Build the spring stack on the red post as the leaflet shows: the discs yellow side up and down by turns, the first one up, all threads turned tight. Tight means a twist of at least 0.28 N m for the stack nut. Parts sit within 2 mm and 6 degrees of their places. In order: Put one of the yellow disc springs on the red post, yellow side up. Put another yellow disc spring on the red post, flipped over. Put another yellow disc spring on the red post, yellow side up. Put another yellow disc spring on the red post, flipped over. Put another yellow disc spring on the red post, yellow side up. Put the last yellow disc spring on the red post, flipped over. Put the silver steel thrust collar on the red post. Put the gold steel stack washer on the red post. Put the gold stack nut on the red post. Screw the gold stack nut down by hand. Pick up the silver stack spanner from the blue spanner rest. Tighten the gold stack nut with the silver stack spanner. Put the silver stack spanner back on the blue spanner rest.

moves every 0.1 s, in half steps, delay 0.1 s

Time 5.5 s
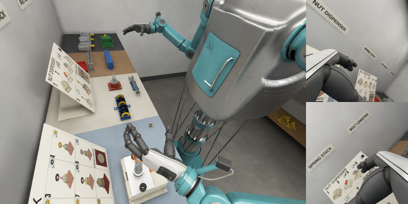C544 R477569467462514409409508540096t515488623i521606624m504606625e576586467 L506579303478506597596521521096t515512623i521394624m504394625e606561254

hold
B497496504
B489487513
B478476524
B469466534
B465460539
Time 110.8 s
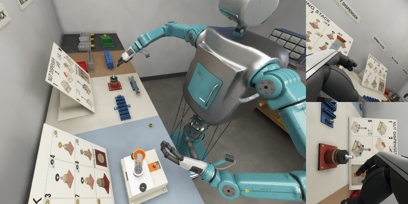C544 R457623470452580536441500419041t515508625i515586625m506543574e542573525 L535621319461506592590521537096t515512623i521394624m504394625e638592280

B504500523
B507500535
B509500546
B510500555
B511500563
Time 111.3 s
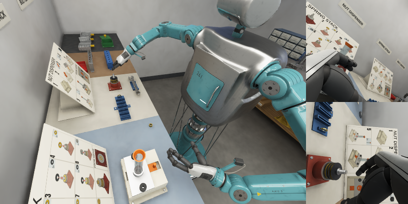C544 R449623454448580531449500414041t515508625i515586625m506543574e528573517 L542621311452506587586521546096t515512623i521394624m504394625e648592283

B513500570
B514500574
B514500577
B514500577
B514501575
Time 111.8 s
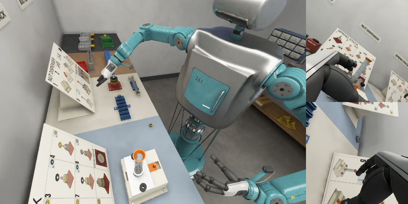C544 R435623407442580516474501404041t515508625i515586625m506543574e495573489 L563621294430506572571521567096t515512623i521394624m504394625e673592295

B513501572
B512500567
B511500559
B509500550
B507500540
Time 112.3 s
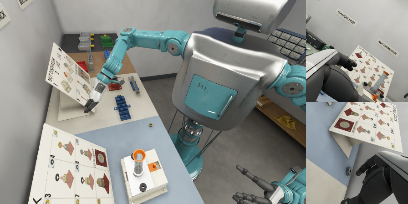C544 R435623359440580501500501400041t515508625i515586625m506543574e471573454 L588621283414506551551521583096t515512623i521394624m504394625e693592313

B505500529
B503500517
hold
hold
R481510493 B500500500
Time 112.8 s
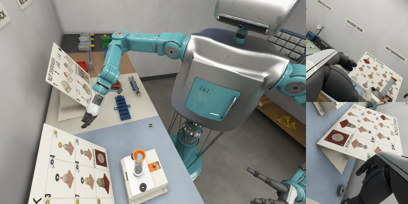C544 R438623342440580495509501400041t515508625i515586625m506543574e465573440 L597621281410506543543521588096t515512623i521394624m504394625e700592321

R459520482
R435532470500502500500
R423540462
R416546458
R418546457
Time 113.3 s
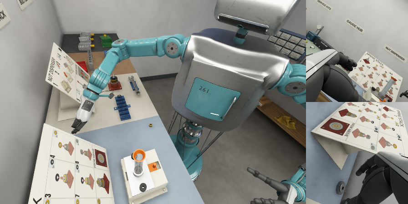C544 R426629337440580496508501400041t515508625i515586625m506543574e465583433 L597621281410506543543521588096t515512623i521394624m504394625e700592321

R430542460
R441538463
R450534467
R456532469
R459532467
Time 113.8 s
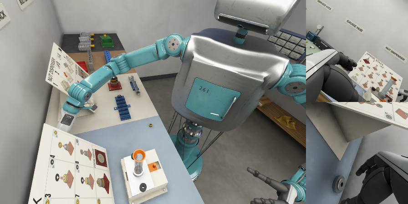C544 R409639327441580495509501400041t515508625i515586625m506543574e466595416 L597621281410506543543521588096t515512623i521394624m504394625e700592321

R463534466
R466530469
R473524475
R485514486
hold
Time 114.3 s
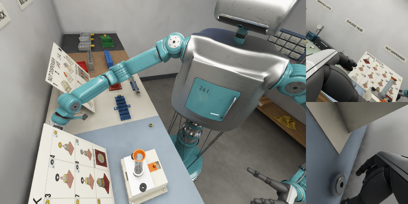C544 R400647319440580495509501400041t515508625i515586625m506543574e467597401 L597621281410506543543521588096t515512623i521394624m504394625e700592321

hold
hold
R498516501
R499532504
R499538504
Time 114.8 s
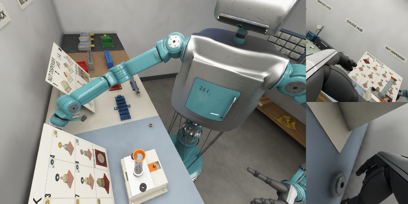C544 R399648318440580495508501400041t515508625i515586625m506543574e468598399 L597621281410506543543521588096t515512623i521394624m504394625e700592321

R500532502
R500524500
R500518500
hold
hold
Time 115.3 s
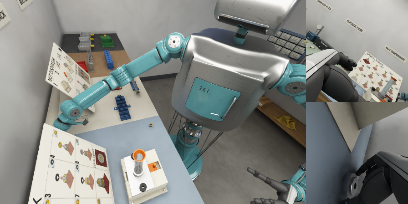C544 R399656319440580495509501400041t515508625i515586625m506543574e470600397 L597621281410506543543521588096t515512623i521394624m504394625e700592321

R500502500
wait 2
Rt500504500i500495500
Rt500509500i500489500
Rt500510500i500488500
Rt501510500i501494500
Rt501499500
Rt502506499i502491499m500500498
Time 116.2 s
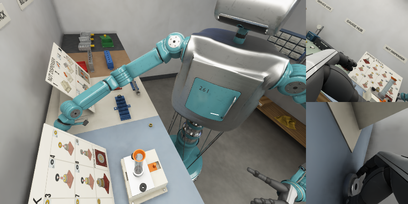C544 R399656319440580495508500400031t514515625i515578626m506543574e470600397 L597621281410506543543521588096t515512623i521394624m504394625e700592321

Rt502513498i502483497m500500497
Rt502516497i502482496m500500497
R500498500t501519497i502480496m500500497
R500490500m500500497
R501476502m500500497
R505460505m500500497
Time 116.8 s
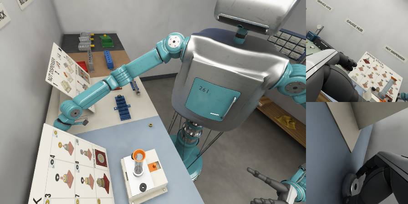C544 R399655319440580495509501400029t515515625i515575625m506544569e470600397 L597621281410506543543521588096t515512623i521394624m504394625e700592321

R512448511
R522442520m500500497
R535442531
R551442544498500500500t502520496m500500497
R564444549
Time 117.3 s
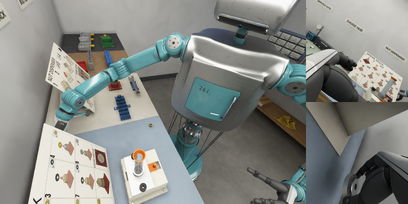C544 R405642324440580495508500400029t515515625i515575625m506544565e467597409 L597621281410506543543521588096t515512623i521394624m504394625e700592321

R574448549
R580450545t501519497m500501499
R583454539
R582456537
R576460533
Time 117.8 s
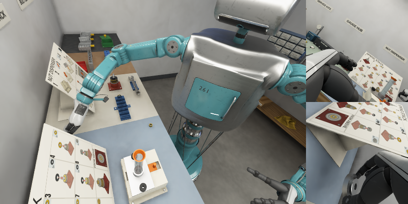C544 R425629335440580495508500400030t515515624i515576625m506544563e465586430 L597621281410506543543521588096t515512623i521394624m504394625e700592321

R565466529
R550474521
R532484512
R513492505
hold
